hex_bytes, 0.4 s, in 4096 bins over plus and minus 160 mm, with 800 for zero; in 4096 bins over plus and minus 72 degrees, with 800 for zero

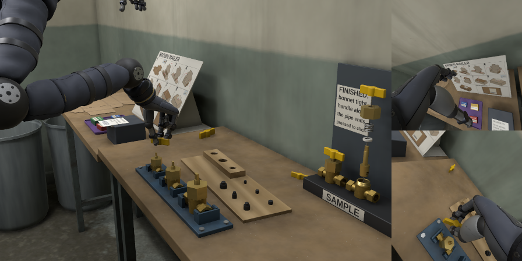R -107 356 1069, 0 100 0, 66 0 75, 7, tips 14 34 124, 24 55 126, 6 58 125, -10 42 56, -22 42 51. L -216 21 1491, 0 100 0, -48 0 -88, 96, tips 15 12 123, 21 -106 124, 4 -106 125, -13 -107 122, -28 -104 102. Base. Camera 448, -1 30 95, 100 3 0

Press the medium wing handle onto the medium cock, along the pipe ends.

40059B71B7FA7FE9C6FFF8008008008008008008008008008058137F2800800800800800800800800800000800800800800800800800800800800800800800800800800800800
